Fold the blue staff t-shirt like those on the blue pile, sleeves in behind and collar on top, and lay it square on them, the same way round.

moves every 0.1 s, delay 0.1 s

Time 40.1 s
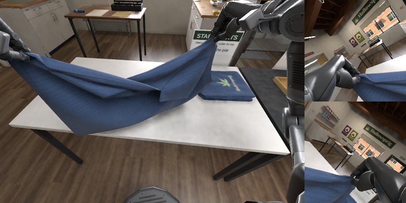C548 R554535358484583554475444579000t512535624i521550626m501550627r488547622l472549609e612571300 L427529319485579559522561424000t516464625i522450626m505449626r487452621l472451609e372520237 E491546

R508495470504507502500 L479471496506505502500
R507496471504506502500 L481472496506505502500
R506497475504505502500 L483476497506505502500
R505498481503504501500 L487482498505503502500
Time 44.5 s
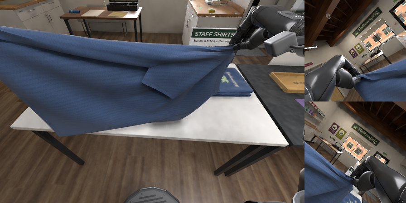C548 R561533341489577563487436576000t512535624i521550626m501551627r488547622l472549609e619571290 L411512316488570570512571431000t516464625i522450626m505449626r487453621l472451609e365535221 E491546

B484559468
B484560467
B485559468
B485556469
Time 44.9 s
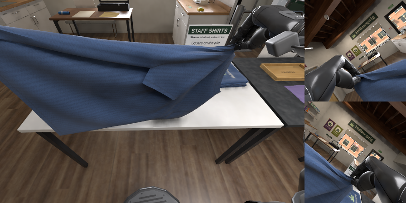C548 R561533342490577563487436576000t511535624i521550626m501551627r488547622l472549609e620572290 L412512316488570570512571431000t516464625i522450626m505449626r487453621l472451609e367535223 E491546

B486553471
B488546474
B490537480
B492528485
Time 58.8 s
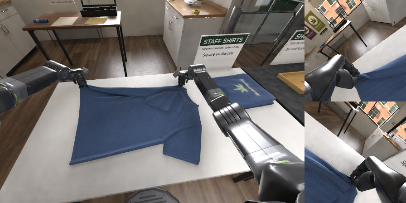C548 R550635418498599510484490598000t511535624i521549625m501550627r488547622l472549609e572587312 L401618395498599514515514402000t516464625i522450626m505449626r487453621l472451609e398554288 E491546

hold
hold
hold
R500499500
Le503497503
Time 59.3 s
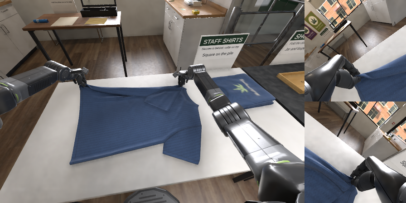C548 R550635418499599510484490598000t511535624i521549625m501550627r488547622l472549609e571587313 L401618396498599514515514402000t516464625i522450626m505449626r487453621l472451609e399554289 E491546

L500498497
hold
hold
hold
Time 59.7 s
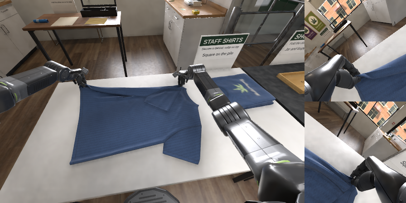C548 R550635418499599510484490598000t511535624i521549625m501550627r488547622l472549609e571586313 L401618395498599514515514402000t516464625i522450626m505449626r487453621l472451609e399553289 E491546

hold
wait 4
L501498494501499501500
L502499487503499501500
R500499499499499500500 L503501481505499501500
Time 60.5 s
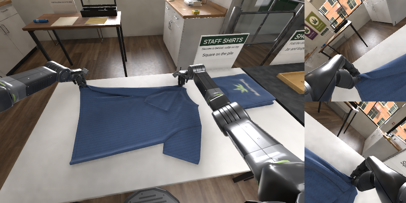C548 R550635418499599510484490598000t511535624i521549625m501550627r488547622l472549609e571586313 L401618394497599515516515402000t516464625i522450626m505449626r487453621l472451609e398552288 E491546

R500500499 L504503476505499501500
R500500500 L505504475506498501500
R500500500499499500500 L505505476506498501500
L505506477507499501500
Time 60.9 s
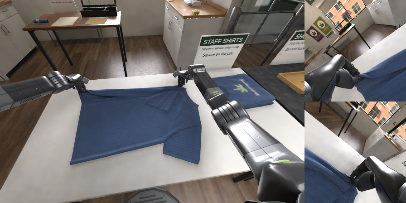C548 R550636419499600509483491598000t511535624i521549625m501550627r488547622l472549609e570585314 L402620385495597524518524405000t516464625i522450626m505449626r487453621l472451609e389550280 E491546

R500499499 L504507478507499501500
R500501499499499500500 L505509478507498501500
L505510479508498501500e490516483
R500500500 L505512479508499502500e492516485
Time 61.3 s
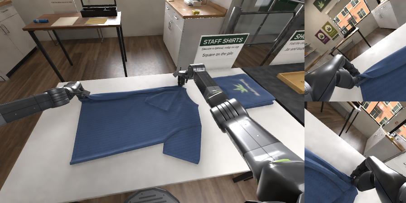C548 R550636419499600507482493598000t511535624i521549625m501550627r488547622l472549609e569584315 L404624376493594534520535408000t516464625i522450626m505449626r487453621l472451609e382557271 E491546

R501500500500499500500 L505512480508499502500
R501500500499499500500 L505513480507499501500
L504513481505499501500
R500500499499499500500 L504513484504499501500
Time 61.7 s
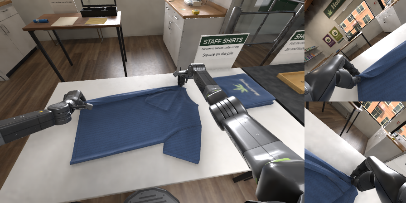C548 R550637419499600506481493598000t511535624i521549625m501550627r488547622l472549609e568582316 L406629368490589544520545413000t516464625i522450626m505449626r487453621l472451609e378564264 E491546

R500501500 L503512486504499501500
L503510489503499501500
R501500499 L502507493
R501500499500499499500 L502503496501500500500
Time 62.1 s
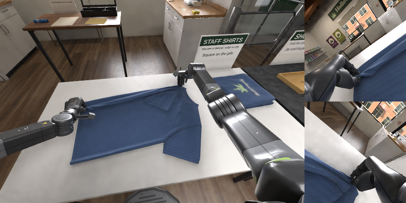C548 R550637420498600506480494598000t511535624i521549625m501550627r488547622l472549609e566580317 L407634363488587548521550416000t516464625i522450626m505449626r487453621l472451609e378569260 E491546

hold
R501500499500500500500 L501499499
L501499499
hold
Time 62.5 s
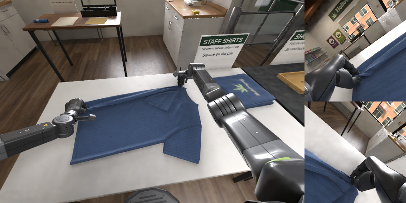C548 R550637420499600505479495598000t511535624i521549625m501550627r488547622l472549609e566580317 L408635362488587549521550416000t516464625i522450626m505449626r487453621l472451609e378570260 E491546

hold
Rt509542478 Lt504459477i496525487l500499500
Rt507530487i498487494m503493495r499505500l499506502 Lt502471486i498514493m499505495r499493501l498493501
Rt504505497i500507500m502509498r498519502l498515502 Lt500497497i499492500m499489499r499485501l498483502
Rt504486500i501523500m500521499r500525501l501520501 Lt498516500i499480500m499480499r500477501l500477501
Rt504481500i503522500m501524500r500517499l501518499 Lt498520500i497477500r500479500
